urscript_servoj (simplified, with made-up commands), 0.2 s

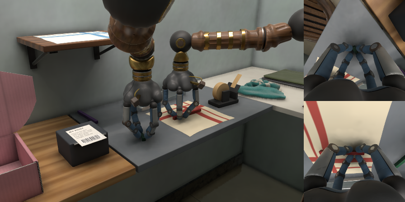R joints -12 12 -34 78 7 -88 0, 490 97 19, 0 0 -100, 71 71 -1, 20, tips 0 -21 178, 20 -1 178, -1 19 179, -19 1 178. L joints -89 -45 51 104 34 -75 -53, 431 314 33, 0 0 -100, 2 100 0, 23, tips 0 22 179, 22 0 179, 0 -21 179, -22 0 179. Torso joints 612. Base. Camera -232 771 432, 75 -56 -34, -60 -80 -1
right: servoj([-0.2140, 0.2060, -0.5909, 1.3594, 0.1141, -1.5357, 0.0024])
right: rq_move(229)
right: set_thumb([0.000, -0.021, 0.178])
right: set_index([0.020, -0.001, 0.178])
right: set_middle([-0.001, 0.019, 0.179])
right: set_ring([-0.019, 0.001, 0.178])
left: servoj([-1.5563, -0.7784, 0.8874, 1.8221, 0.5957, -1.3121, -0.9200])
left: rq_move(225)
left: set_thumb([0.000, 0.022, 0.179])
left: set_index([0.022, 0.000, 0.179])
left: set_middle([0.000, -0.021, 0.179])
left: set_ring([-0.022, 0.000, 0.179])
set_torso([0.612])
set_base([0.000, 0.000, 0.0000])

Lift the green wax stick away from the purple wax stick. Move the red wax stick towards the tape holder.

right: servoj([-0.2096, 0.2033, -0.5917, 1.3834, 0.1095, -1.5557, 0.0022])
right: rq_move(226)
right: set_thumb([0.000, -0.022, 0.178])
right: set_middle([-0.001, 0.021, 0.179])
right: set_ring([-0.021, 0.001, 0.178])
left: servoj([-1.5425, -0.7511, 0.9177, 1.8274, 0.5874, -1.3503, -0.8548])
left: rq_move(200)
left: set_thumb([0.000, 0.031, 0.179])
left: set_index([0.035, 0.000, 0.179])
left: set_middle([0.000, -0.031, 0.179])
left: set_ring([-0.036, 0.000, 0.179])
